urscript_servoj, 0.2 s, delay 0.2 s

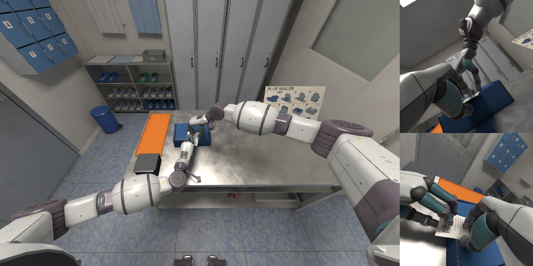R joints 76 34 -86 90 79 -41 -12, 692 24 897, 1 5 -100, 42 91 5, 18, tips 21 38 153, 30 77 155, 6 77 154. L joints 37 41 -75 111 -61 -62 102, 618 52 889, 81 -10 -58, -57 8 -82, 28, tips 21 -34 154, 30 -82 155, 6 -82 154. Torso joints 554. Base. Head 0 48. Camera 125 0 1533, 67 0 -74, 0 -100 0
servoj([1.3278, 0.5885, -1.5070, 1.5672, 1.3724, -0.7159, -0.2165]) # right
rq_move(216) # right
set_thumb([0.021, 0.038, 0.153]) # right
set_index([0.030, 0.077, 0.155]) # right
set_middle([0.006, 0.077, 0.154]) # right
servoj([0.6513, 0.7101, -1.3159, 1.9344, -1.0621, -1.0879, 1.7846]) # left
rq_move(194) # left
set_thumb([0.021, -0.034, 0.154]) # left
set_index([0.030, -0.082, 0.155]) # left
set_middle([0.006, -0.082, 0.154]) # left
set_torso([0.554])
set_base([0.000, 0.000, 0.0000])
set_head([-0.0007, 0.8347])

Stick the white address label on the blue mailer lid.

servoj([1.3219, 0.5896, -1.5078, 1.5640, 1.3713, -0.7072, -0.2243]) # right
rq_move(209) # right
set_thumb([0.020, 0.035, 0.153]) # right
set_index([0.030, 0.078, 0.155]) # right
servoj([0.6629, 0.7024, -1.3122, 1.9180, -1.0555, -1.0779, 1.7877]) # left
rq_move(197) # left
set_thumb([0.021, -0.036, 0.153]) # left
set_index([0.030, -0.081, 0.154]) # left
set_base([0.000, 0.000, 0.0001])
set_head([0.0008, 0.8351])
